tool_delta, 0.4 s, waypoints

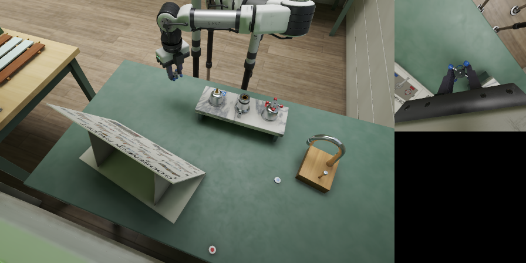R -88 589 639, -1 100 0, 80 1 60, 29. Base. Camera 719, 0 84 54, 100 0 0

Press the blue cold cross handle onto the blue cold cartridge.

R362559442499499518471 B500500500
